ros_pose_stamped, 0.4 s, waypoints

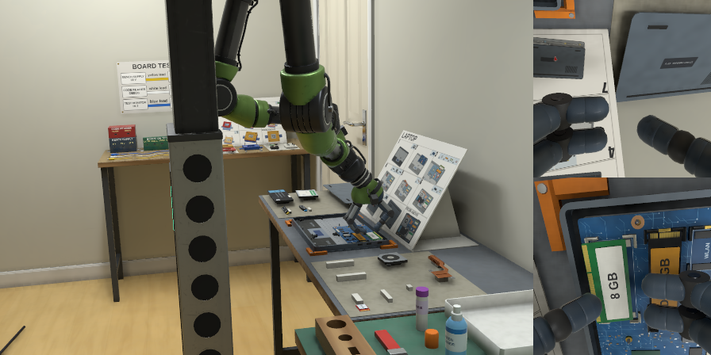R 360 116 826, 6 0 -100, -100 0 -6, 26, tips 0 -22 130, 12 21 131, -12 21 130. L 389 389 970, 50 27 -82, -7 96 27, 18, tips 0 19 129, 12 -17 131, -12 -17 130. Base. Camera -182 -1409 1327, 16 97 -20, 98 -17 -4
right_pose: {position: {x: 0.3600, y: 0.1156, z: 0.8260}, orientation: {x: -0.708, y: 0.706, z: -0.021, w: 0.024}}
right_gripper: {position: 0.0260}
right_thumb: {thumb_x: 0.0000, thumb_y: -0.0220, thumb_z: 0.1297}
right_index: {index_x: 0.0115, index_y: 0.0211, index_z: 0.1307}
right_middle: {middle_x: -0.0115, middle_y: 0.0213, middle_z: 0.1305}
left_pose: {position: {x: 0.3894, y: 0.3891, z: 0.9704}, orientation: {x: 0.003, y: 0.954, z: 0.141, w: 0.264}}
left_gripper: {position: 0.0182}
left_thumb: {thumb_x: 0.0000, thumb_y: 0.0185, thumb_z: 0.1295}
left_index: {index_x: 0.0115, index_y: -0.0170, index_z: 0.1306}
left_middle: {middle_x: -0.0115, middle_y: -0.0166, middle_z: 0.1302}
base: {forward: 0.0000, left: 0.0000, turn_left: 0.000}

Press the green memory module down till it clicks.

right_pose: {position: {x: 0.3602, y: 0.1264, z: 0.8222}, orientation: {x: -0.706, y: 0.707, z: 0.036, w: -0.036}}
right_thumb: {thumb_x: 0.0000, thumb_y: -0.0219, thumb_z: 0.1297}
right_index: {index_x: 0.0115, index_y: 0.0208, index_z: 0.1305}
right_middle: {middle_x: -0.0115, middle_y: 0.0216, middle_z: 0.1311}
left_pose: {position: {x: 0.3899, y: 0.3896, z: 0.9700}, orientation: {x: 0.003, y: 0.954, z: 0.142, w: 0.264}}
left_gripper: {position: 0.0181}
left_thumb: {thumb_x: 0.0000, thumb_y: 0.0190, thumb_z: 0.1298}
left_index: {index_x: 0.0115, index_y: -0.0176, index_z: 0.1307}
left_middle: {middle_x: -0.0115, middle_y: -0.0169, middle_z: 0.1302}
